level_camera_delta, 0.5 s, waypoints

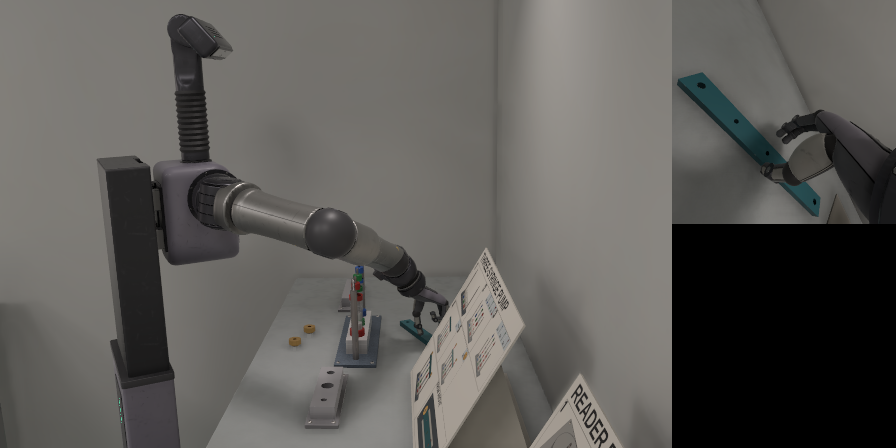R 192 568 1462, 0 100 0, 94 0 34, 39, tips 12 13 104, 20 65 105, 5 65 105, -8 34 55. Base. Camera 604, -1 21 98, 100 4 0

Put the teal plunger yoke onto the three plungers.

R500523500500500500501t500500500r500500500 B500500500
